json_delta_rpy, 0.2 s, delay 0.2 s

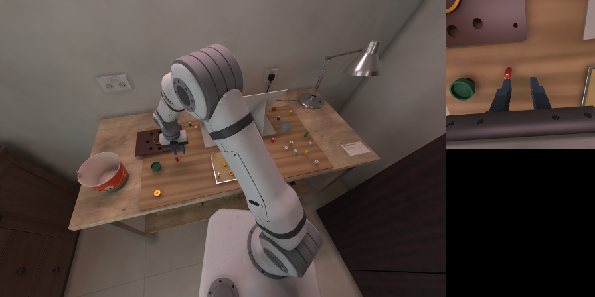R 421 403 905, 0 -1 -100, 31 -95 1, 30. Base. Head 5 54. Camera -3 157 1543, 59 5 -81, 8 -100 0

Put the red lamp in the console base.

{"arm": {"position": {"x": -0.6, "y": 2.8, "z": -1.3}}}
